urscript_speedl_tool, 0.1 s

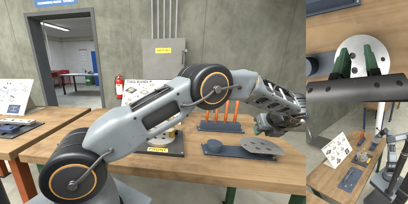R 449 283 522, 11 74 66, 99 0 -17, 29. Base. Camera 392, 0 28 96, 100 1 0

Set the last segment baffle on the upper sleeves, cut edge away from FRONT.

speedl(in_tool([-0.029, -0.005, 0.093, 0.00, 0.00, 0.00]), a=5)
rq_move(178)
set_base([0.000, 0.000, 0.00])
